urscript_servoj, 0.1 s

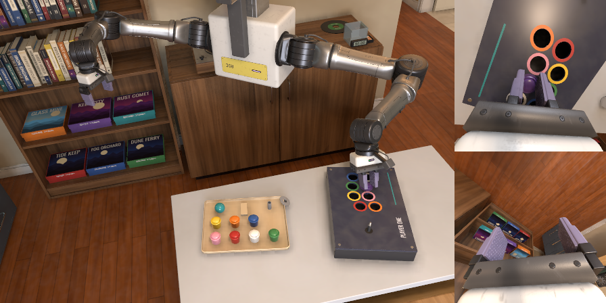R joints 115 56 -102 93 105 -97 122, 534 -360 1090, 1 2 -100, 100 7 2, 94. L joints 111 100 -118 114 -116 72 59, 388 599 901, 31 26 -91, 64 -77 0, 23. Torso joints 337. Base. Camera 1331 726 1860, -62 -43 -66, -49 86 -10
servoj([2.0131, 0.9805, -1.7878, 1.6221, 1.8265, -1.6901, 2.1308]) # right
rq_move(0) # right
servoj([1.9410, 1.7382, -2.0538, 1.9812, -2.0262, 1.2542, 1.0255]) # left
rq_move(193) # left
set_torso([0.337])
set_base([0.000, 0.000, 0.0000])

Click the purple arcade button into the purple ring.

servoj([1.9389, 1.7376, -2.0557, 1.9812, -2.0271, 1.2502, 1.0278]) # left
rq_move(222) # left
set_base([0.000, 0.000, -0.0004])
